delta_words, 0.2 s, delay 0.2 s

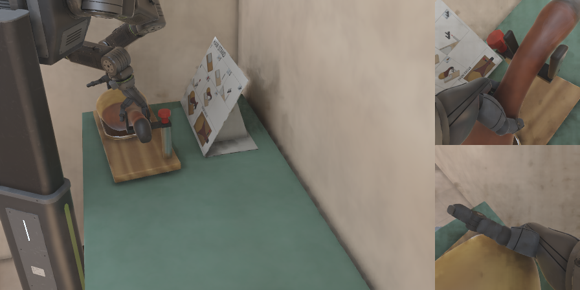R -401 828 1670, 18 87 -46, -31 50 81, 63, tips 101 4 42, 17 78 105, 3 79 106, -11 80 103, -28 76 91. L -290 770 1389, -37 93 -8, -92 -37 -12, 50, tips 18 -11 104, 20 -71 105, 5 -76 105, -9 -79 102, -21 -79 90. Base. Camera 909, -1 53 85, 100 1 0

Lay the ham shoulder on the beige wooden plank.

R left 10 up 16 away 18 cw 1 close 13t500500500i500486500m500488499r500487500l503500500 L left 2 up 3 away 5 tipaway 1 ccw 1 open 5t500503500i500497500m500497500r501496500l500500500 B500500500
